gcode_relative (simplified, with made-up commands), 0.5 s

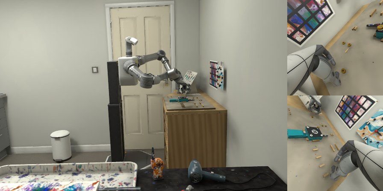R 549 -246 1024, 0 0 -100, 80 59 0, 6, tips 17 35 122, 18 67 124, 7 47 80, -10 44 71. L 658 247 941, 0 0 -100, -95 32 0, 13, tips 16 -30 122, 18 -71 124, 7 -47 80, -11 -43 71. Base. Camera 313 -2492 1437, -5 98 -18, 100 4 -4

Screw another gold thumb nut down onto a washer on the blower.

T1 G91 G1 X0.3 Y0.0 Z-0.2 A0.0 B0.0 C0.0 S6.1
T2 G91 G1 X-2.8 Y-8.7 Z-28.8 A-0.1 B-0.3 C0.0 S12.5
